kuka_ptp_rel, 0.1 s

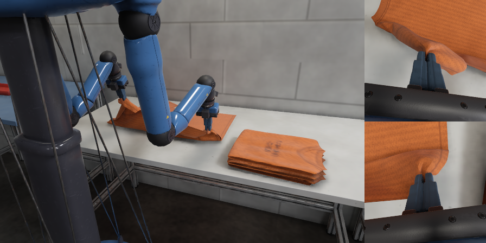R joints 13 3 112 3 -103 164, 476 -296 90, 21 1 -98, 6 -100 0, 4. L joints -11 4 129 -7 -112 -167, 475 160 193, 37 3 -93, 9 -100 0, 5. Torso joints 706. Base. Camera -589 -615 599, 85 36 -40, 38 -93 -3

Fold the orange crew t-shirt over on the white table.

R: GRIP(6.0)
L: PTP_REL {A1 0.00, A2 -0.01, A3 0.06, A4 0.00, A5 -0.06, A6 -0.01}
L: GRIP(0.0)
